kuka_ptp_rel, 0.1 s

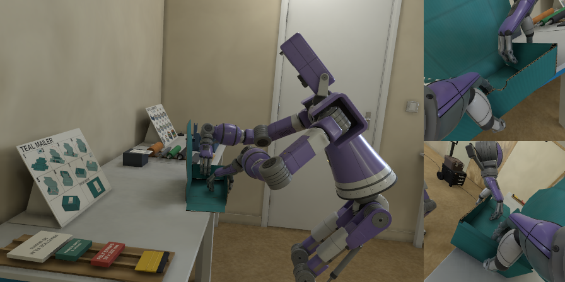R joints 84 19 -37 53 82 -90 -80, 584 -105 829, -1 9 -100, -13 99 9, 46, tips 15 13 124, 21 73 125, 4 75 125, -13 70 122. L joints 77 34 -77 114 14 -74 80, 501 29 794, 10 -14 -99, -99 3 -11, 61, tips 15 -11 124, 21 -84 125, 4 -91 125, -12 -78 121. Torso joints 395. Base. Camera 348 1611 1314, 13 -97 -19, -99 -14 6

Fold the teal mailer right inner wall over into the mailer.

R: PTP_REL {A1 0.19, A2 -0.38, A3 -0.41, A4 -0.76, A5 -0.64, A6 0.37, A7 -0.36}
R: GRIP(35.7)
R: SET_thumb({thumb_x 0.0, thumb_y 1.7, thumb_z 0.0})
R: SET_index({index_x 0.0, index_y -2.3, index_z 0.5})
R: SET_middle({middle_x 0.3, middle_y -2.7, middle_z -0.1})
R: SET_ring({ring_x 0.0, ring_y 1.5, ring_z 0.0})
L: GRIP(46.1)
